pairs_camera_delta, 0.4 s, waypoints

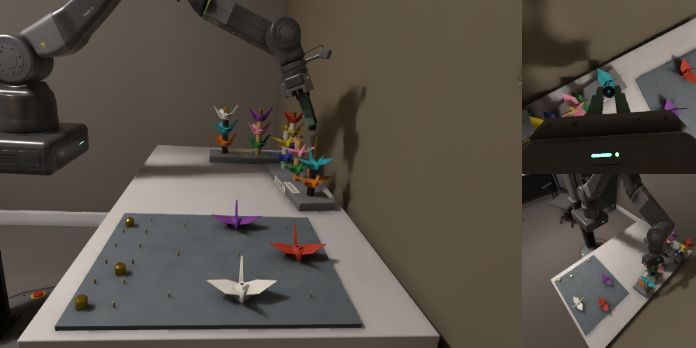R 131 -138 954, 34 93 17, -29 27 -92, 20. Base. Camera 381, 7 -95 -31

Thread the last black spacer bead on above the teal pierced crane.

position x=+14 y=+6 z=+1 rotation rx=+0.0 ry=+0.1 rz=-0.2 grip=-20 | base forward=+0 left=+0 turn_left=+0.0
